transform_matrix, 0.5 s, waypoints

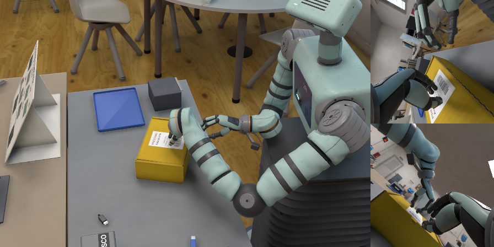R 397 -24 113, 76 -9 -64, 63 -12 76, 18, tips 13 24 104, 17 55 105, 3 55 105. L 509 -20 96, 35 -13 -93, 22 97 -6, 16, tips 13 -25 104, 17 -53 105, 4 -54 105. Base. Camera 536 1090 1025, -5 -79 -61, -100 6 0
right matrix: 0.141 0.635 0.760 0.397 0.989 -0.116 -0.087 -0.024 0.033 0.764 -0.644 0.113; gripper: 0.018; thumb: 0.013 0.024 0.104; index: 0.017 0.055 0.105; middle: 0.003 0.055 0.105
left matrix: -0.910 0.217 0.354 0.509 0.180 0.975 -0.134 -0.020 -0.374 -0.058 -0.926 0.096; gripper: 0.016; thumb: 0.013 -0.025 0.104; index: 0.017 -0.053 0.105; middle: 0.004 -0.054 0.105
base: 0.000 0.000 0.000

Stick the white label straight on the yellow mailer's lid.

right matrix: 0.141 0.634 0.760 0.396 0.989 -0.115 -0.088 -0.024 0.032 0.765 -0.643 0.113; index: 0.017 0.054 0.105
left matrix: -0.910 0.217 0.353 0.486 0.180 0.974 -0.135 -0.015 -0.374 -0.059 -0.926 0.085; thumb: 0.013 -0.026 0.104; index: 0.017 -0.054 0.105
